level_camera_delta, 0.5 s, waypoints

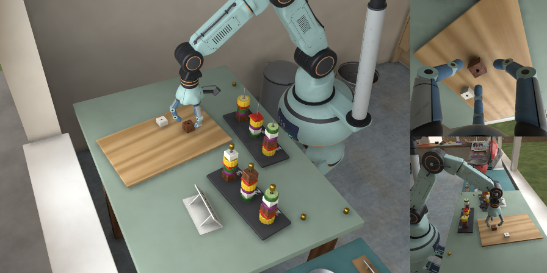R -32 985 1140, 2 100 0, -46 1 -89, 64, tips 0 -40 146, 34 20 147, -35 20 146. Base. Camera 1054, 1 69 73, 100 -2 0

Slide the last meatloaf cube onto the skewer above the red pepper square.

R493503501500499501501t500500500i500500500m500500500 B500500500
